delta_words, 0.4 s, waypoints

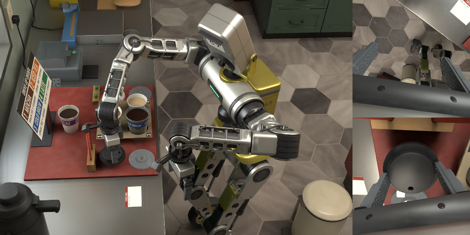R -208 1395 1233, 0 100 -1, -33 1 94, 79. L 39 1210 950, 0 100 0, -40 0 92, 110. Base. Camera 1461, 2 70 71, 100 -3 0

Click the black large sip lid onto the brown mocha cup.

R left 1 up 96 away 13 tipaway 0 close 5 L right 0 B500500500
